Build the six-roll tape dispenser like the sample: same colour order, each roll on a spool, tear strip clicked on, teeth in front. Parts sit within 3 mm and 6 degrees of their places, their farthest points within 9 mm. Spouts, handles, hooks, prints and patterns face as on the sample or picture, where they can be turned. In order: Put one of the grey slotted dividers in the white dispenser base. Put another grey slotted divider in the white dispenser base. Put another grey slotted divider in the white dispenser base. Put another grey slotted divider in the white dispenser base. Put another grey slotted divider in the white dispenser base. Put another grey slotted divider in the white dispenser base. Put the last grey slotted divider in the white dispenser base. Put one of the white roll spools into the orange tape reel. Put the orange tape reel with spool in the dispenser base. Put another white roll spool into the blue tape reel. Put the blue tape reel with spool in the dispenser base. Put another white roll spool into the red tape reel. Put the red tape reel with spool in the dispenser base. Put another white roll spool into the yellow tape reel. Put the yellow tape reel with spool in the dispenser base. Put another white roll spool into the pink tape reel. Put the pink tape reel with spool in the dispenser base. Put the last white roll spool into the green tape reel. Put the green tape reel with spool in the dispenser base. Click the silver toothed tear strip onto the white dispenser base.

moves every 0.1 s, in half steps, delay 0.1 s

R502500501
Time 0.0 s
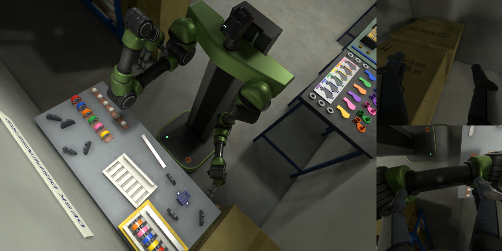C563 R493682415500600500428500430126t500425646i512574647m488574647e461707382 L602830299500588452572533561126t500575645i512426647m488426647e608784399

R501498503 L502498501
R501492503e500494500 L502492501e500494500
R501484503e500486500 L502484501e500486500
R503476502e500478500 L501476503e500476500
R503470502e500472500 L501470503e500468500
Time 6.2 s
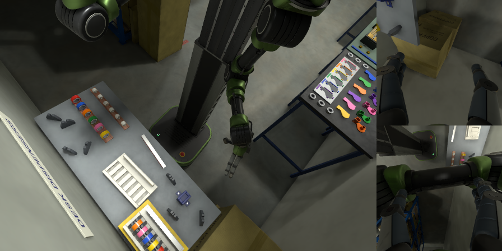C563 R471582415500600500440500420126t500425646i512574647m488574647e444608378 L597729317508588453561533572126t500575645i512426647m488426647e589684416

B510466531
B506479520
hold
hold
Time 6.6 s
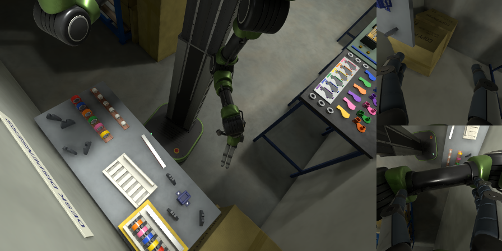C563 R458583412501600500448501415126t500425646i512574647m488574647e437607371 L593730326512588454554533577126t500575645i512426647m488426647e575684424

hold
hold
hold
hold
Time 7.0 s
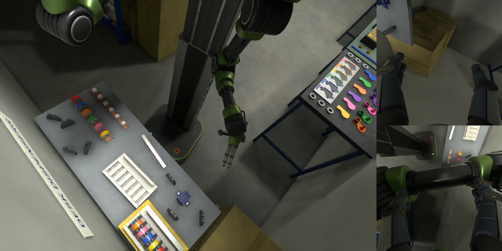C563 R461582412500600500448500414126t500425646i512574647m488574647e437607372 L595730326512588454554533577126t500575645i512426647m488426647e575684425

R488510504506490502500t500506500i500494500m500494500 L492498490498492503500t500494500i500506500m500506500 B500500500
R487520506516480506500t500512500i500488500m500488500 L494500477493484507500t500488500i500512500m500512500
R482536502529464510500t500511500i500489500m500489500 L492504458488474514500t500488500i500512500m500512500
R473548497541450515500t500511499i500490499m500490499 L488506446486466517500t500489500i500511500m500511500
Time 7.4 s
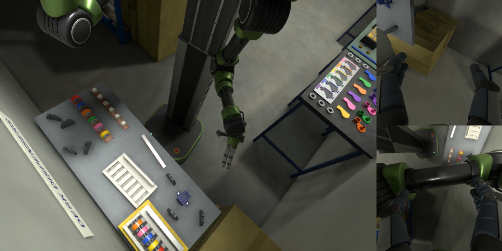C563 R458584412499600504452503412119t500431646i512567647m488567647e439610371 L593730325513587453550535579120t500569646i512432647m488432647e575684423

R460558488548438518500t500511499i500489499m500489499 L481506439483460518500t500489500i500511500m500511500
R451562480549434520500t500511500i500489500m500489500 L474506437483458518500t500489500i500511500m500511500
R448564470549430520500t500512500i500488500m500488500 L472506441483458515500t500489500i500511500m500511500
R449564461546430521500t500513500i500487500m500487500 L471506442484458513500t500489500i500511500m500511500
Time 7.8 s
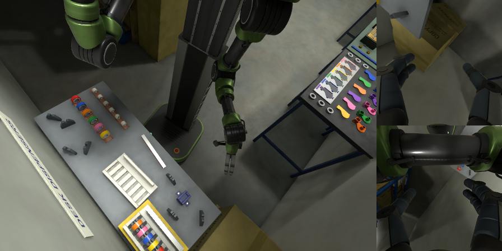C563 R452593411485595527482525405091t500445645i512554646m488554646e454630371 L590731314515584448528547584091t500555646i512446647m488446647e576686414

R453568452545428523500t500512500i500488500m500488500 L471506442485458512500t500489500i500511500m500511500
R457570445543428522500t500512500i500488500m500488500 L471506442487456513500t500489500i500511500m500511500
R460576437542428520500t500512500i500488500m500488500 L471506442489454512500t500489500i500512500m500512500
R463580432540430519500t500512500i500488500m500488500 L471506442492454512500t500488500i500512500m500512500
